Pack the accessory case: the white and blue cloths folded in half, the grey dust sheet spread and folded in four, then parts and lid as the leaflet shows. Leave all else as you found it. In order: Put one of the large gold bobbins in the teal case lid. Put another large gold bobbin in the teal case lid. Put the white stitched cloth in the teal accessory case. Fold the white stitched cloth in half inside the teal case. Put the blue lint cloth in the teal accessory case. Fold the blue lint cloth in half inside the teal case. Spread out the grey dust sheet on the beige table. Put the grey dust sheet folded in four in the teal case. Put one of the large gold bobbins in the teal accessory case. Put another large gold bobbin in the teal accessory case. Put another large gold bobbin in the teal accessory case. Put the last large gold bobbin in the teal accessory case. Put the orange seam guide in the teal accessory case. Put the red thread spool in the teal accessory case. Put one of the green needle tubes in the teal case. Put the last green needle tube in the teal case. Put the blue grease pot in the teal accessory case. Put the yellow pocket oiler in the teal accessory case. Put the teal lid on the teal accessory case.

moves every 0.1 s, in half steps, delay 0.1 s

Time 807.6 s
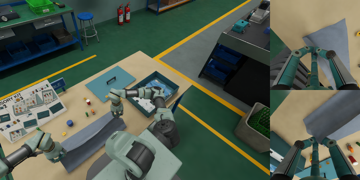C550 R482733380504600496407505537000t500496648i509504649m495505649e548683393 L401733305505600495426507567001t500505648i508493647m492493648e378643248

R502496499e493516507 L501496497e501514497
Re492514510 Le501514494
Re490516511 Le501516494
Re490518511 Le502518496
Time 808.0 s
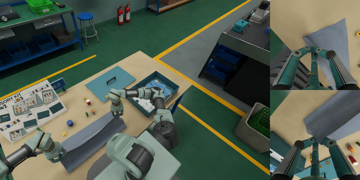C550 R482733380504600496407505537000t500496648i509504649m495505649e548685394 L401733305505600495426507567001t500505648i508493647m492493648e378644247

Re489520509 Le502520496
Re489518509 Le502520496
Re489518509 Le502520496
Re489518509 Le504520495
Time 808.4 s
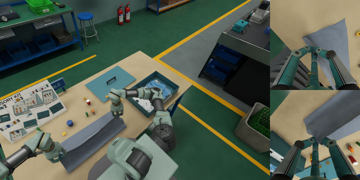C550 R482733380504600496407505537000t500496648i509504649m495505649e547688396 L401733305504600495426507567001t500505648i508493647m492493648e378647246

Re489520509 Le505522497
Re488520510 Le505522497
Re488520510 L503498498e507524496
R501498497e488520508 Le505524497
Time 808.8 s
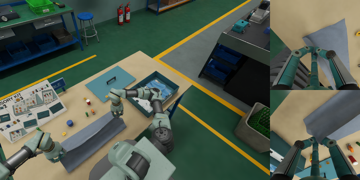C550 R482733380504600496407505537000t500496648i509504649m495505649e546691398 L401733305505600495426507567001t500505648i508493647m492493648e379651244

Re490516506 Le505522497
Re490512504 Le504516500
hold
Re494506502 Le502508503
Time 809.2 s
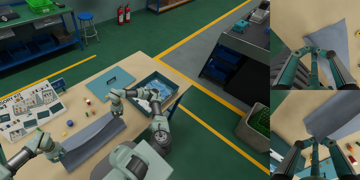C550 R482733380504600496407505537000t500496648i509504649m495505649e545694399 L401733305505600495426507567001t500505648i508493647m492493648e380654243

R502498499
hold
L501500497
hold
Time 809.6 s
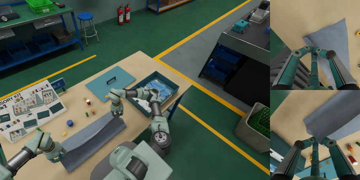C550 R482733380504600496407505537000t500496648i509504649m495505649e544695399 L401732305505600495426507567001t500505648i508493647m492493648e380655243

hold
L502500499
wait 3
R500500500 L500500500
R498502501499502498500 L497502502499500498500
R494506506498506497500 L493506504498498497500
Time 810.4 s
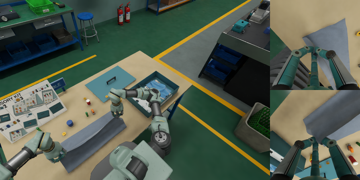C550 R482733380504600496407505537000t500496648i509504649m495505649e544695399 L401733305505600495426507567001t500504648i508493647m492493648e380655243

R489510509494510494500 L489510509494496494500
R485514514493512493500 L483516514493496493500
R483518518492514491500 L479520518492496491500
R481520522492516491500 L477522520492494491500
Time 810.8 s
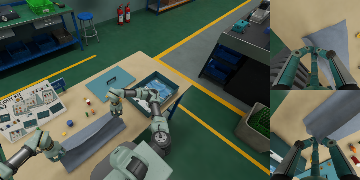C550 R480735381507600493409509541000t500496648i509504649m495505649e543695399 L399735307507599493425510565001t500505648i508493647m492493648e380656245

R481522522491516489500 L477522520491494489500
R480522520491518489500 L477522520491494489500
R480522520491518489500 L477522520491494489500
R480520520494518490500 L477522520492494491500
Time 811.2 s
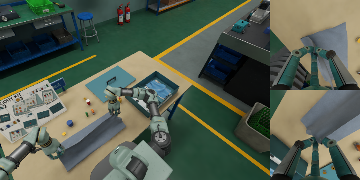C550 R477739385512598486414517549000t500496648i509504649m495505649e539696398 L395739310514598487424519562001t500505648i508493647m492493648e380659251

R483520518494516490500 L479522518493494493500
R485520517494516490500 L480522517493494493500
R485520517494516490500 L480520517493494493500
R485520517495516492500 L480520517492492491500
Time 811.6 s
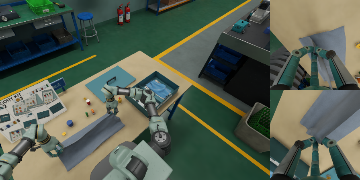C550 R474742388516597480421525556000t500496648i509505649m495505649e534697398 L391743314519597483423526558001t500505648i508493647m492493648e381663257

R485520517495514492500 L481520519492492491500
R485520517495514492500 L481522519492492491500
R484522515494516490500 L483522518493494493500
R484520515494516490500 L482520516493494493500
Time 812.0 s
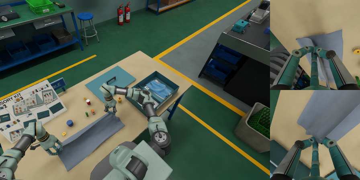C550 R471746392519595475427531561000t500496648i509505649m495505649e529698397 L388746317525594479422533553001t500505648i508493647m492493648e382667263

R485520514494516490500 L484520515493494493500
R485520514496514490500 L482520516493494493500
R486520516496514490500 L484522515494494494500
R485520514497512492500 L484520515494496494500
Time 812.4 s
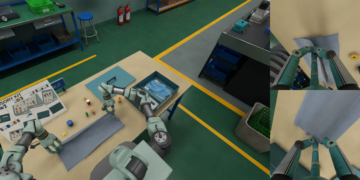C550 R468750394523592469436538566000t500496648i509505649m495505649e524699395 L385750320530592476422539549001t500505648i508493647m492493648e385671270

R486520516497512492500 L485520514494496494500
R487520513497510492500 L487518513492496495500
R489518512497510492500 L489518512
R489514509498508494500 L490516511496498498500
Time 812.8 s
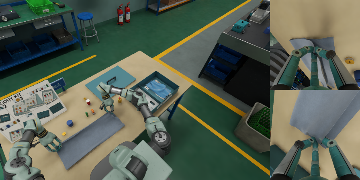C550 R466754397525590465442543570000t500496648i509505649m495505649e518699394 L382754323534590473422543545001t500505648i508493647m492493648e388676277

R493510507500506496500 L493512507496498498500
R495506503500504496500 L498508504
R498504501 L500502500
L502500499
